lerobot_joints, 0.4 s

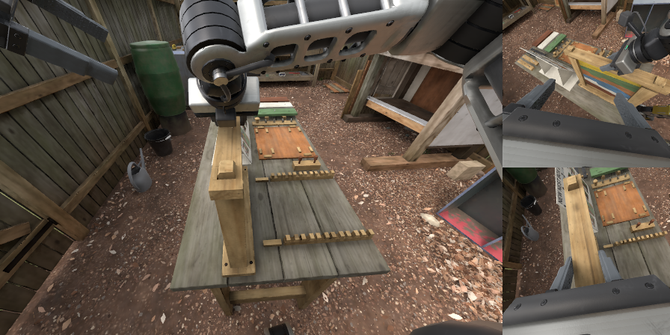R joints 119 20 -99 110 -106 87 97, 482 -41 346, 67 -9 -73, -13 -99 0, 45. L joints 79 38 -24 104 -89 98 -21, 460 141 484, 43 -66 -61, -90 -28 -33, 110. Torso joints 396. Base. Head -11 41. Camera 123 -17 517, 74 -15 -66, -20 -98 0
{"right_j1.pos": 119.4, "right_j2.pos": 20.3, "right_j3.pos": -99.2, "right_j4.pos": 109.6, "right_j5.pos": -106.4, "right_j6.pos": 86.5, "right_j7.pos": 96.9, "right_grip.pos": 41, "left_j1.pos": 79.2, "left_j2.pos": 37.9, "left_j3.pos": -23.8, "left_j4.pos": 103.5, "left_j5.pos": -89.3, "left_j6.pos": 97.8, "left_j7.pos": -21.3, "left_grip.pos": 100, "t1.pos": 396.0, "forward.pos": 0.0, "left.pos": 0.0, "turn_left.pos": 0.0, "pan.pos": -11.5, "tilt.pos": 41.3}

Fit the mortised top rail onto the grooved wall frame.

{"right_j1.pos": 118.5, "right_j2.pos": 20.2, "right_j3.pos": -99.9, "right_j4.pos": 110.4, "right_j5.pos": -107.6, "right_j6.pos": 86.2, "right_j7.pos": 98.1, "right_grip.pos": 31, "left_j1.pos": 79.2, "left_j2.pos": 37.9, "left_j3.pos": -23.8, "left_j4.pos": 103.6, "left_j5.pos": -89.3, "left_j6.pos": 97.8, "left_j7.pos": -21.3, "left_grip.pos": 100, "t1.pos": 396.0, "forward.pos": 0.1, "left.pos": 0.0, "turn_left.pos": 0.0, "pan.pos": -11.5, "tilt.pos": 41.3}
